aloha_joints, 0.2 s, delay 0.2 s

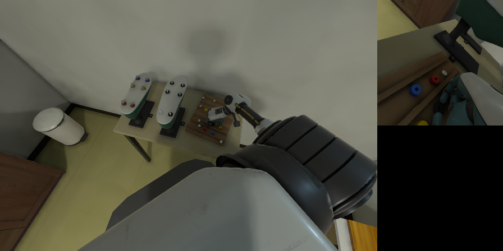R joints -8 39 82 76 -60 -72, 331 -394 10, 0 0 -100, 61 79 0, 9, tips 17 29 107, 18 63 108, 7 44 67, -10 40 60, -21 40 54. Torso joints 441. Base. Head -33 61. Camera 45 -41 785, 40 -26 -88, -54 -84 0
[-0.132, 0.681, 1.437, 1.325, -1.044, -1.249, 0.10, 0.017, 0.029, 0.107, 0.018, 0.063, 0.108, 0.007, 0.044, 0.067, -0.010, 0.040, 0.060, -0.021, 0.040, 0.054, 0.441, 0.000, 0.000, 0.000, -0.576, 1.067]

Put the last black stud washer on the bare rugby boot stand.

[-0.177, 0.752, 1.677, 1.298, -1.094, -1.059, 0.07, 0.017, 0.031, 0.105, 0.018, 0.060, 0.107, 0.007, 0.045, 0.065, -0.010, 0.041, 0.059, -0.021, 0.041, 0.053, 0.441, 0.000, 0.000, 0.000, -0.575, 1.067]
